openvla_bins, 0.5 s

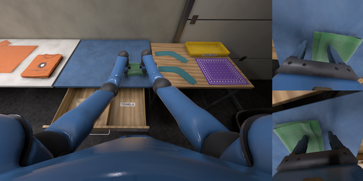R 77 -178 895, 0 43 90, 0 90 -43, 70. L -94 -170 891, 0 43 90, -4 -90 43, 70. Base. Head 0 57. Camera 1485, 0 -54 -84

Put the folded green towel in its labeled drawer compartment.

129 128 127 128 128 128 189 128 128 128 128 128 128 189 128 128 128 128 128
